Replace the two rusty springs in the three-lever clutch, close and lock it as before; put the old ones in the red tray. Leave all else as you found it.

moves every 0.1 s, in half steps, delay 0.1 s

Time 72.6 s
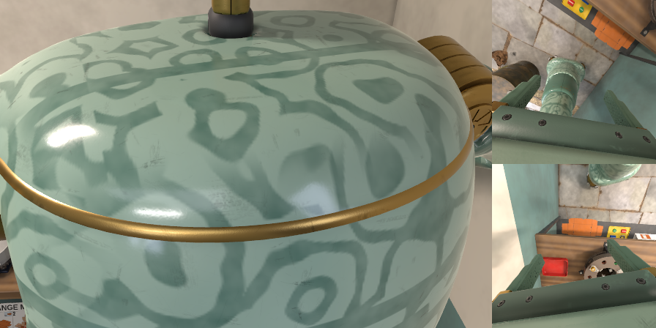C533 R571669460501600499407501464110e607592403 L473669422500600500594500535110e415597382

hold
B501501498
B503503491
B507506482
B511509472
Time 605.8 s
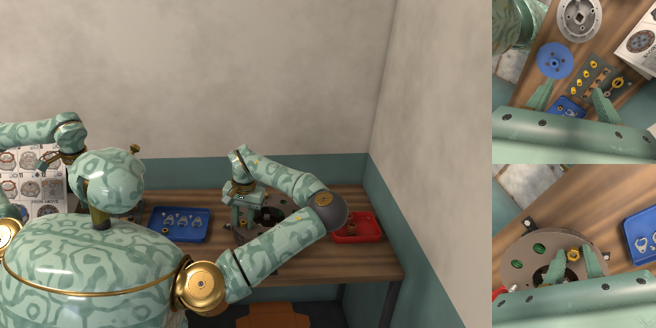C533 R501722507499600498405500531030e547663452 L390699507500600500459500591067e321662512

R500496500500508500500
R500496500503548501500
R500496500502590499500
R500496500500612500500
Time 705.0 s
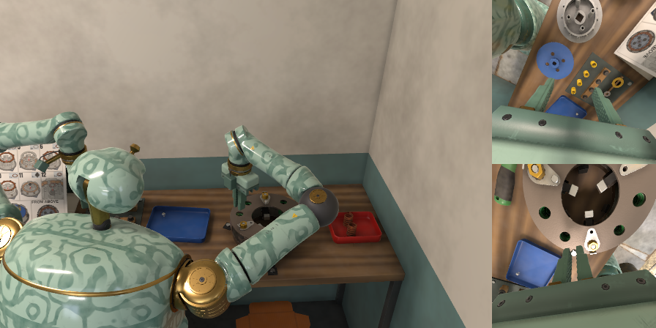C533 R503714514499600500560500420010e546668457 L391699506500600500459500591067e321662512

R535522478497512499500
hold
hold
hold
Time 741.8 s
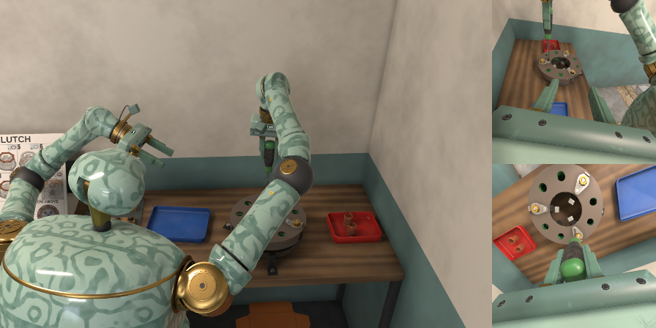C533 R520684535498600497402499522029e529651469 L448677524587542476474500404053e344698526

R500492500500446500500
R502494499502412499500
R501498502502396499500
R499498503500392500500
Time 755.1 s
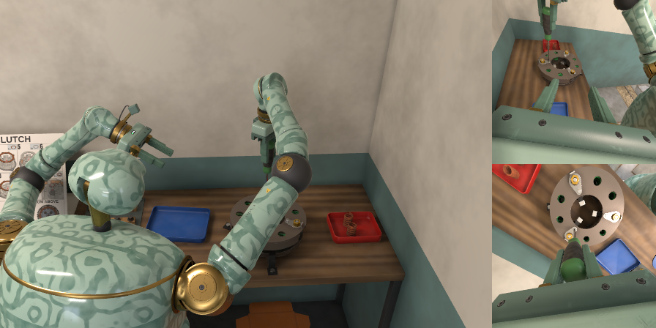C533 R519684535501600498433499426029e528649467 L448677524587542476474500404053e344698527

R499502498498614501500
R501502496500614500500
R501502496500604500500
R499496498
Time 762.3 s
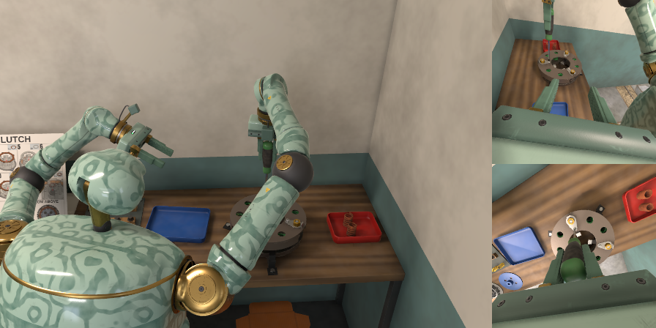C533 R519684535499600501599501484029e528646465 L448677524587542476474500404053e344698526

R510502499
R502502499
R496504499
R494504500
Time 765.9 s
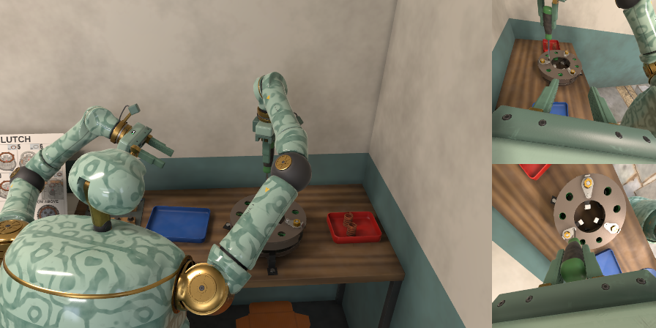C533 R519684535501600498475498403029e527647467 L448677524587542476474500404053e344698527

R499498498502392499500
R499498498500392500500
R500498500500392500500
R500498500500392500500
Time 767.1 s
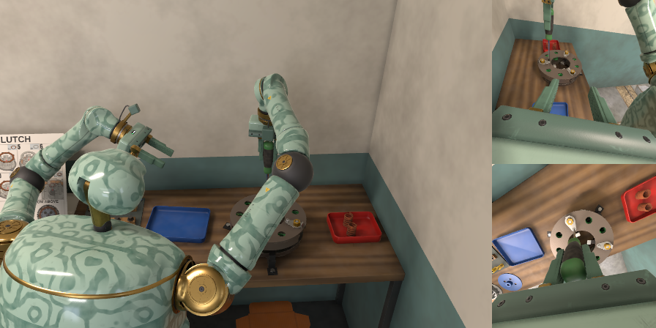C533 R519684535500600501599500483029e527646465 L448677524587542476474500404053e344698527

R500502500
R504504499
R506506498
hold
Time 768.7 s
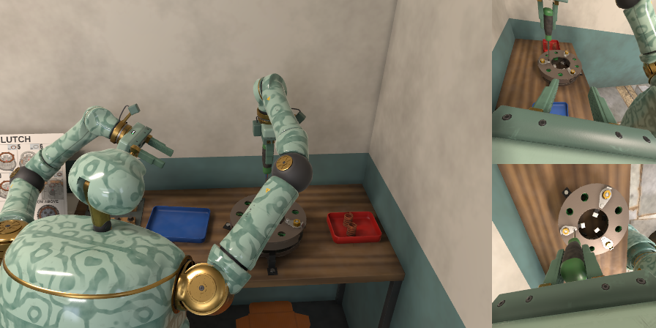C533 R519684535501600499499499400029e528647466 L448677524587542476474500404053e344698527

R502502499498614501500
R502502499497614499500
R502502499497614499500
R501502497500614500500
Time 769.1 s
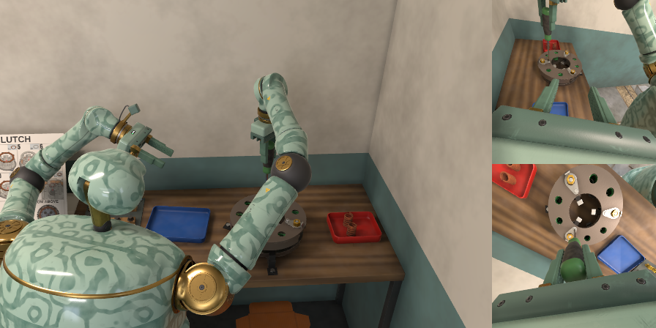C533 R519684536500600497427498431029e527648467 L448677524587542476474500403053e344698527

R503502497500614500500
R501502497500614500500
R501500497498606501500
R501496497498558501500
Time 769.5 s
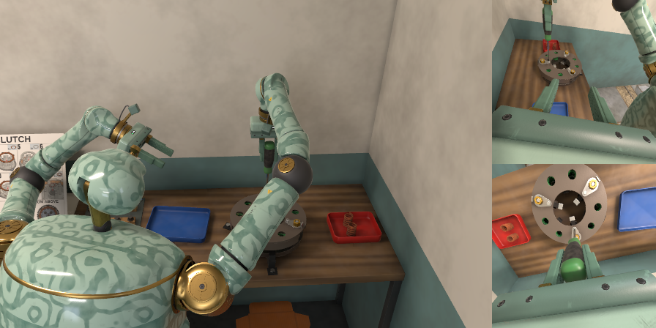C533 R520684535499600497400499505029e528650468 L448677524587542476474500404053e344698527

R501490497500500500500
R501490497500444500500
R502492499499410498500
R501498502499396498500
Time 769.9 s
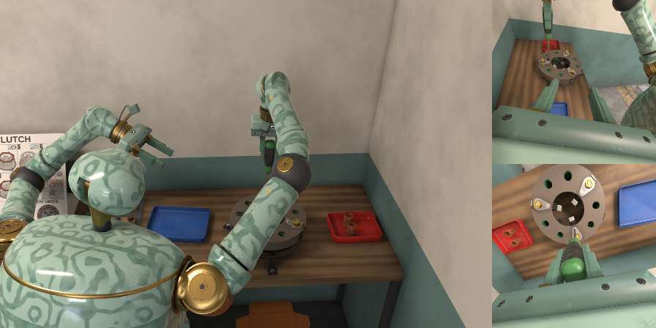C533 R520683535499600496401499485029e527649468 L448677524587542476474500404053e344698527

R499500503502392499500
R498498501503392501500
R497498499500392500500
R497498499500392500500
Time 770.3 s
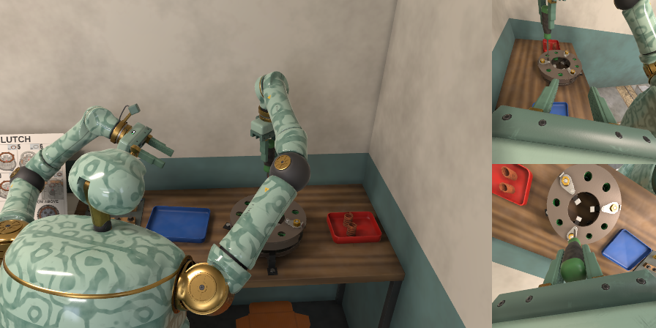C533 R520683536500600498432499426029e526648468 L448677524587542476474500404053e344698527

R496498499500392500500
R497498499500392500500
R497498499502390499500
R497498497502390499500
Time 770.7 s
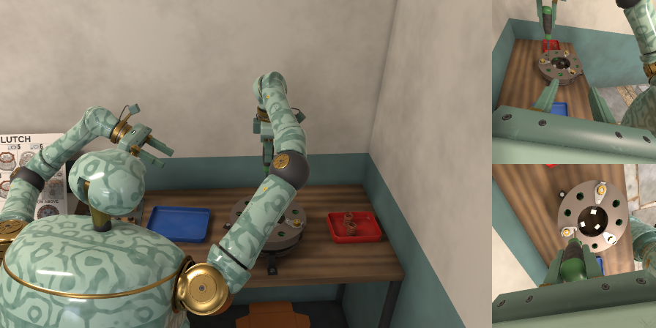C533 R519684536501600499515499401029e526647467 L448677524587542476474500404053e344698527

R497498497500392500500
R497498497500392500500
R497498497500392500500
R498500494500392500500
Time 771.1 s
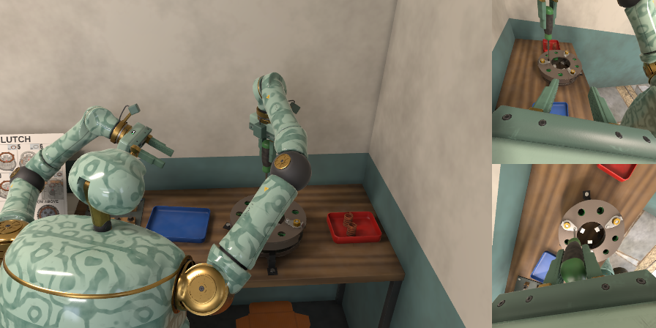C533 R519684536501600500574500433029e527646466 L448677524587542476474500404053e344698527

R499500496500400500500
R499500496501436502500
R501500497500474500500
R506500498
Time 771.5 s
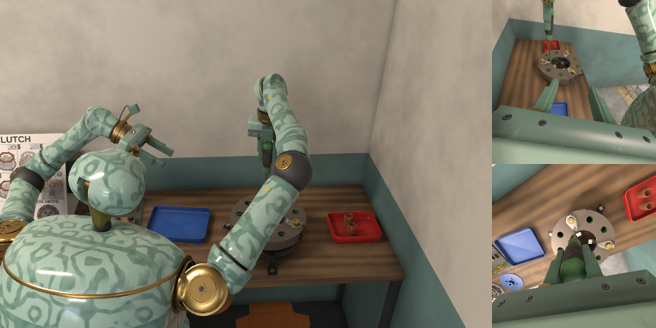C533 R519684535499600501599501484029e527646465 L448677524587542476474500404053e344698527

R508500499
R508500499
R508500499
R502502499
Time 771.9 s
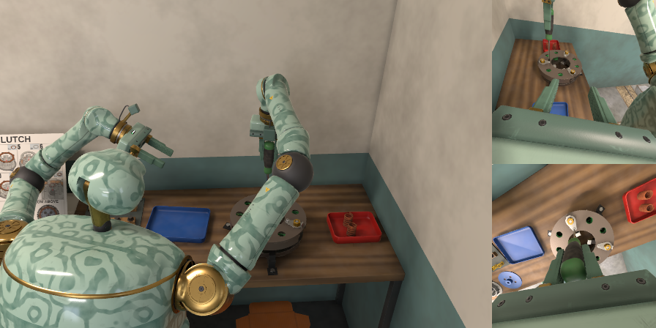C533 R520684535498600501599502485029e528646465 L448677524587542476474500403053e344698526

R496504499
hold
R497504499
hold
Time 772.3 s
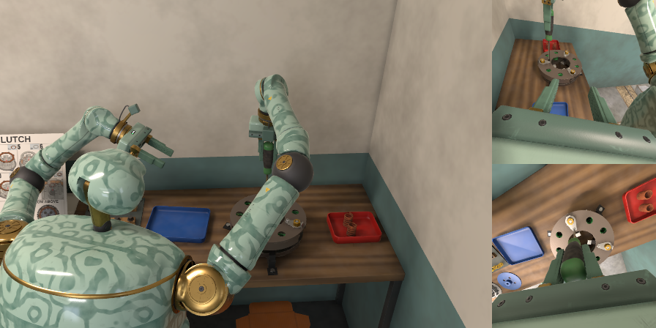C533 R519685535499600501599501485029e528646465 L448677524587542476474500404053e344698526

hold
R500502500500538500500
R500502500500576500500
R500502500500592500500
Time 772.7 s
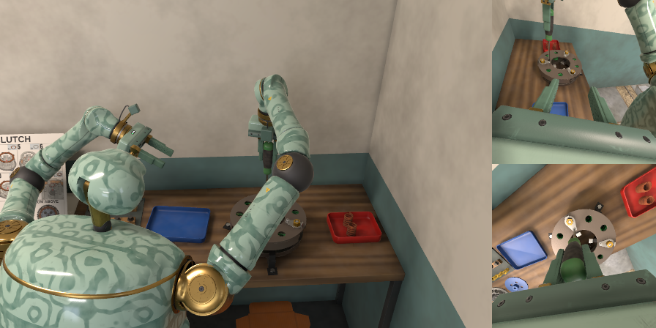C533 R519685535500600501595500468029e528646465 L448677524587542476474500404053e344698527

R500502500500594500500
R500502500500596500500
R500502500500592500500
R502502499500570500500
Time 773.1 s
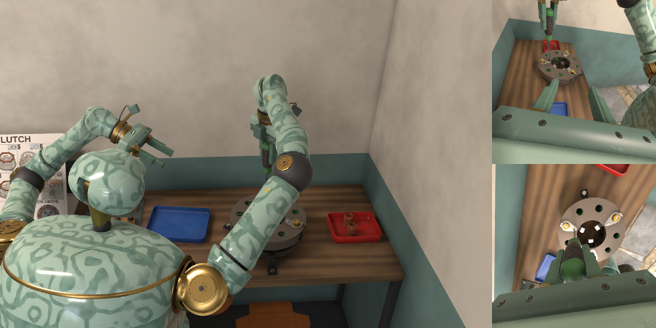C533 R519685535501600500548500412029e528647466 L448677524587542476474500404053e344698527

R500502500499548498500
R500504500499538498500
R500504500499534498500
R502504499500526500500
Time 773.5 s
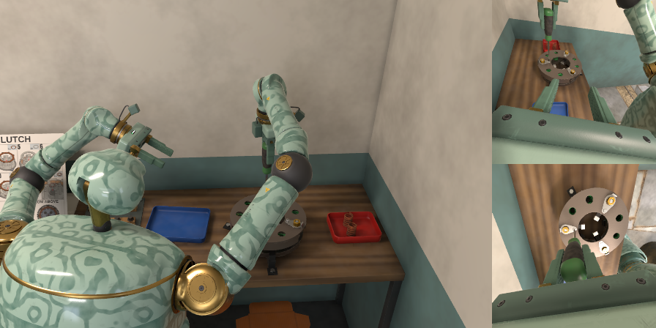C533 R519685535501600499523499403029e527647466 L448677524587542476474500404053e344698526

R502504499500518500500
R502504499500514500500
R500504500499514498500
R500504500499514498500
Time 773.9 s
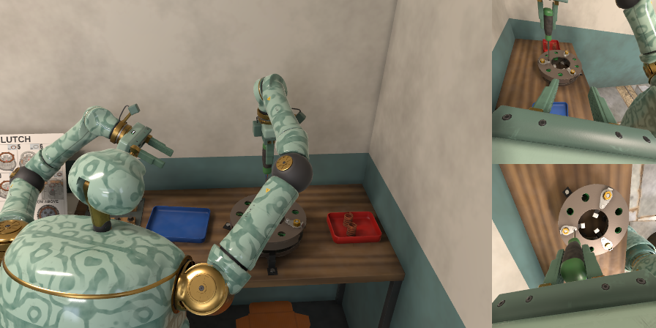C533 R519685535501600499511499401029e528647466 L448677524587542476474500404053e344698526

R500504500499512498500
R500500500500500500500
hold
hold
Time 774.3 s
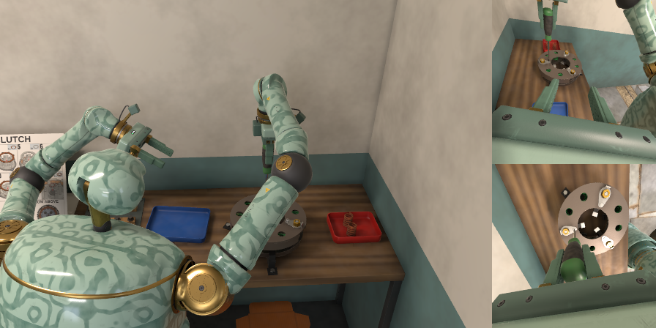C533 R519685535501600499508499400029e527647466 L448677524587542476474500404053e344698527

hold
hold
R499498498500492500500
R499494498500484500500
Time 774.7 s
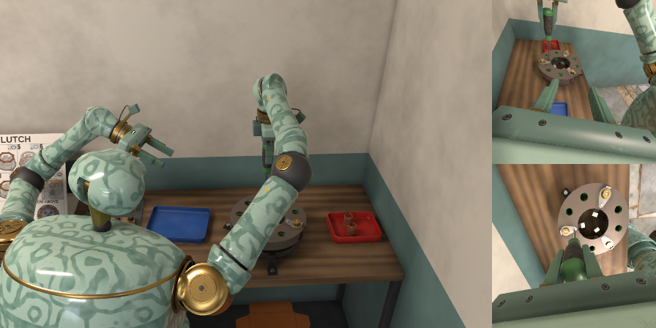C533 R519685535501600499508499400029e527647466 L448677524587542476474500404053e344698527

R499482496500480500500
R496472493500472500500
R493474484500442500500
R490482476500410500500
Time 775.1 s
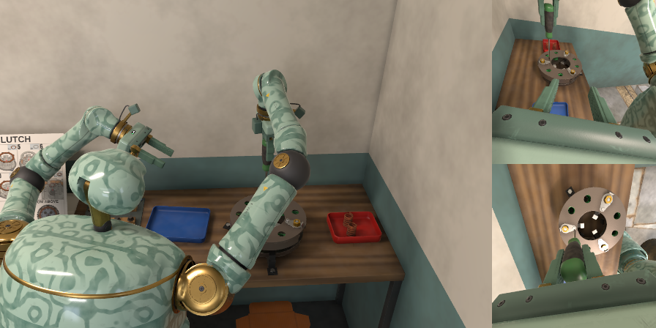C533 R519681535501600499527499404029e526646466 L448677524587542476474500404053e344698527

R489486472500394500500
R486486471498390501500
R486486471498390501500
R488486470498390501500
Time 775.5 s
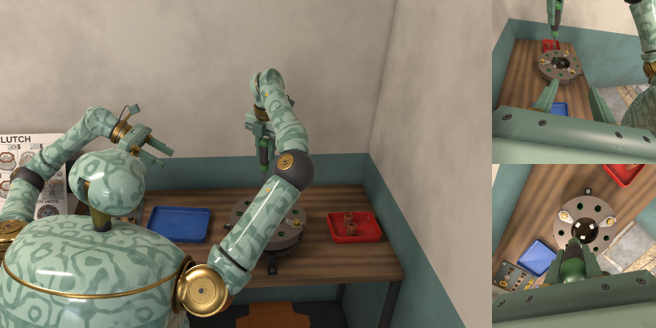C533 R516678529500600500586499449029e528643461 L448677524587542476474500404053e344698527

R488488470498390501500
R486490471501390502500
R486494471501390502500
R486496471500390500500e516504484
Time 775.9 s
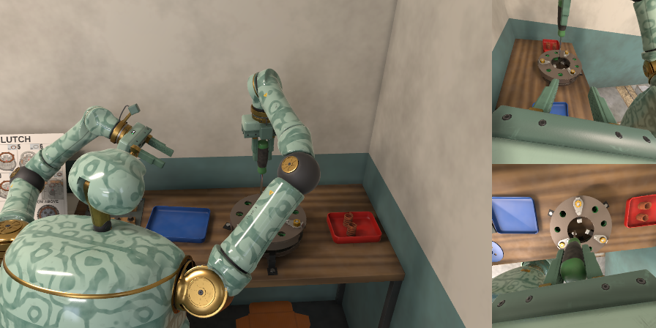C533 R514676523499600500596501526029e530641456 L448677524587542476474500404053e344698527

R489498472499390498500e514504485
R487500473497390499500e511502484
R486500471498390501500e513504483
R486500469500390500500e518508484
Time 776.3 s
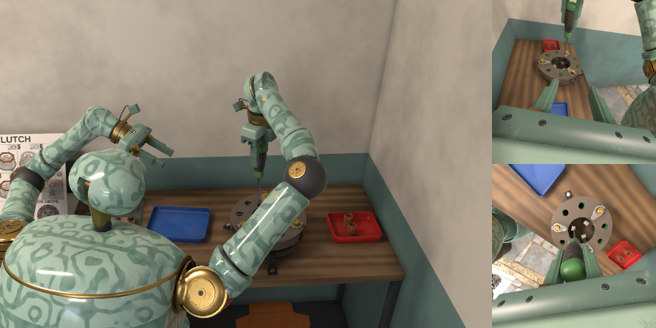C533 R511676518500600499548501587029e533641452 L448677524587542476474500404053e344698527

R488502470500390500500
R489504472500394500500
R491512478499416503500
R493520484497444505500
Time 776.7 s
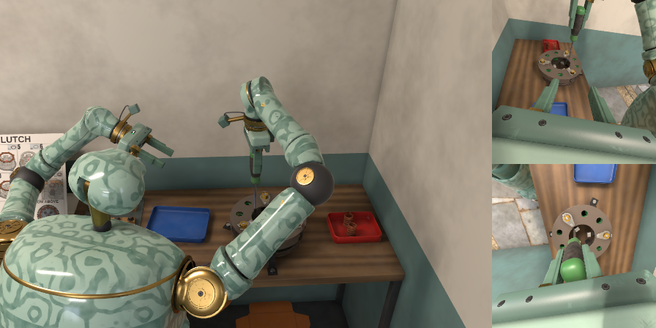C533 R509677512499600500474500597029e536642448 L448677524587542476474500404053e344698526

R495516491497472503500
hold
R497500499500498500500
hold
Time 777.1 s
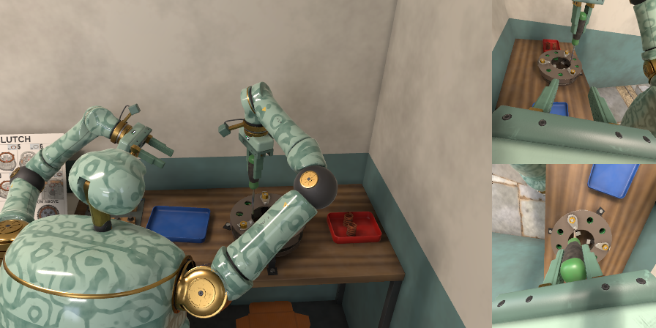C533 R508680510497600498456501590029e538644448 L448677524587542476474500404053e344698526

hold
R500504500
R498510501
R497512499
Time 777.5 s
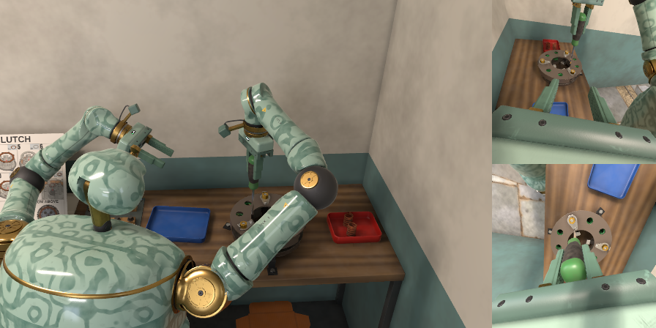C533 R508681511497600498456500590029e538644448 L448677524587542476474500404053e344698526

R497510499
hold
R498502501
R497502503
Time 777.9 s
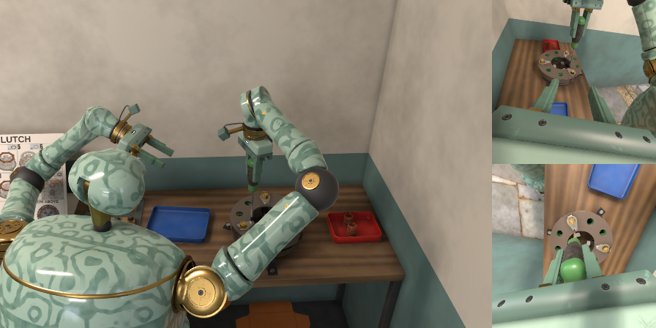C533 R508683511497600498457501590029e539645448 L448677524587542476474500404053e344698526

R496502506
R494502508
hold
R500504500
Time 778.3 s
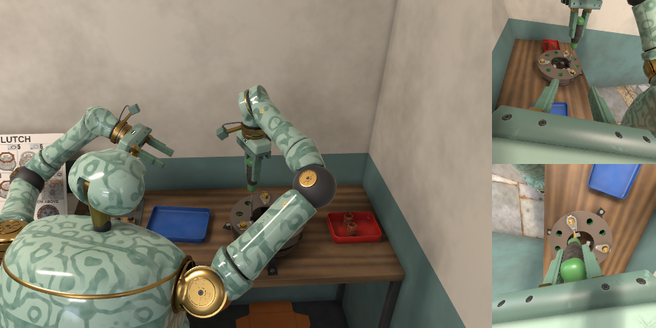C533 R507683512498600497457502590029e538645449 L448677524587542476474500404053e344698526

R503506495
hold
R501502497
hold
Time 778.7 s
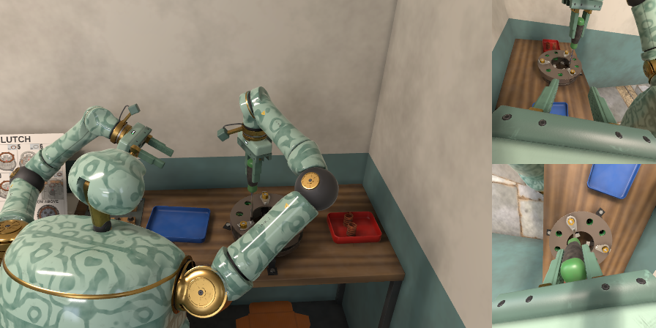C533 R507683511497600498457501590029e539645449 L448677524587542476474500404053e344698526

hold
R500502500500546500500
R500502500500592500500
R500502500500614500500
R500502500501616502500
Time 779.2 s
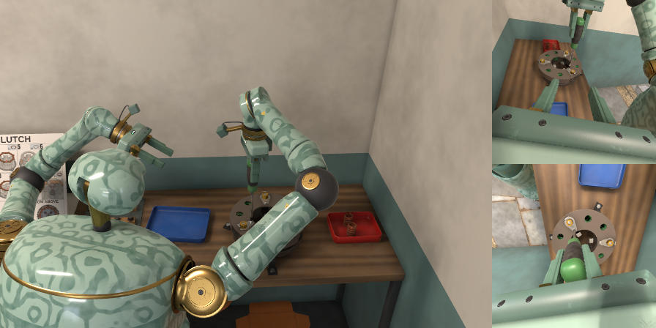C533 R507683511497600498486501599029e539646449 L448677524587542476474500403053e344698526

R500502500500618500500
R499502498500618500500
R497502499500618500500
R499502498500616500500
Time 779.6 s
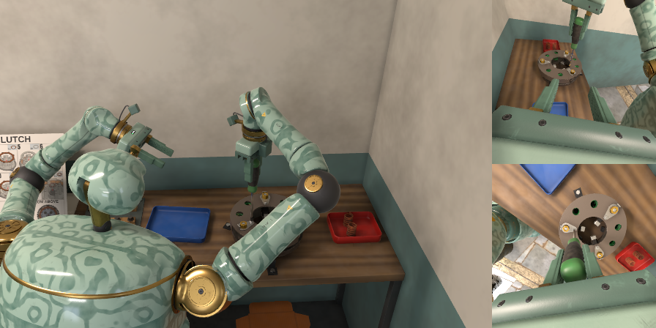C533 R507683511498600500564501577029e540648449 L448677524587542476474500404053e344698526

R500502500501616502500
R500502500501616502500
R498502501500618500500
R498502501500618500500
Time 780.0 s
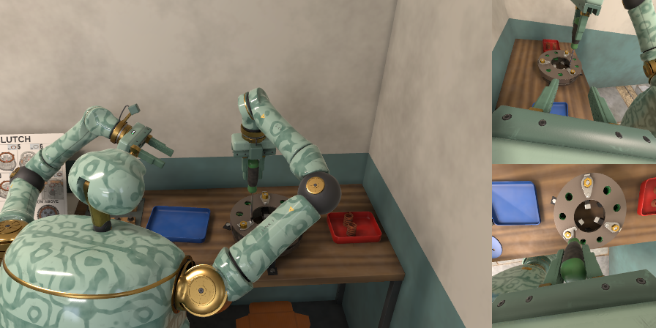C533 R507683511499600501600501504029e541649450 L448677524587542476474500404053e344698526

R498502501500616500500
R500502500501616502500
R500502500501618502500
R500502500501618502500
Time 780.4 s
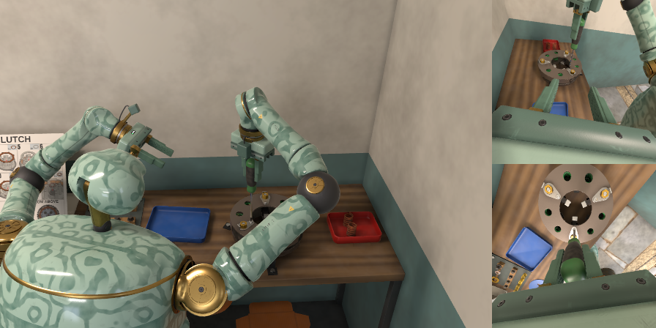C533 R507683511501600500571499429029e541650452 L448677524587542476474500404053e344698526

R498502501500616500500
R498502501500606500500e500506506
R498496501
R499492498503500501500
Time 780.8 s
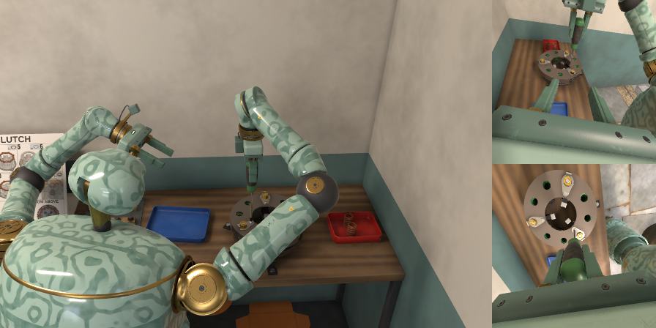C533 R507683511502600498497498400029e540651453 L448677524587542476474500404053e344698526

R499490498503446501500
R501492496503410501500
R501498496500396500500
R501500497500392500500
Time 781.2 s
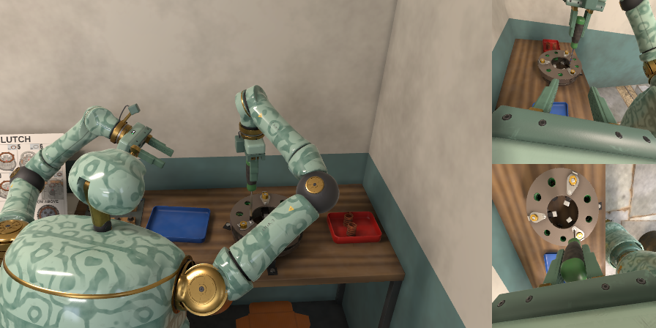C533 R507682511501600500525499403029e540650452 L448677524587542476474500404053e344698527

R500498500500392500500
R500498500500392500500
R500498500500392500500
R500498500500392500500
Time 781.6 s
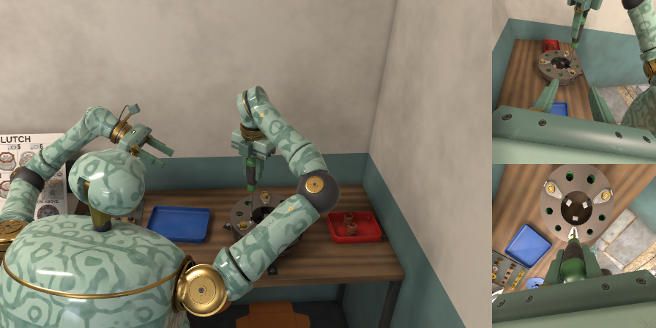C533 R507682511500600501586500449029e540649450 L448677524587542476474500404053e344698527

R500498500503392501500
R499498498503392501500
R499500498500392500500
R500500500500392500500
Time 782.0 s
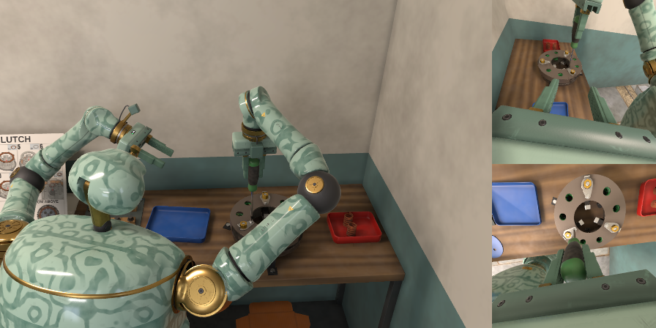C533 R507682511498600502597501524029e540648449 L448677524587542476474500404053e344698527

R498498501500392500500
R497498499500392500500
R497498499500390500500
R498500501500398500500
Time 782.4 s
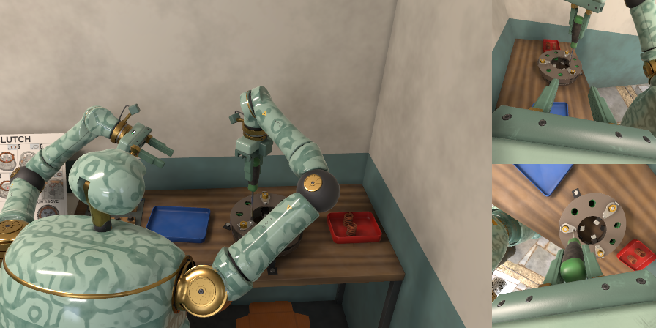C533 R507683512497600500543502590029e539647449 L448677524587542476474500404053e344698527

R499502498500436500500
R501502496500476500500
R499500492
R501502489500500500500
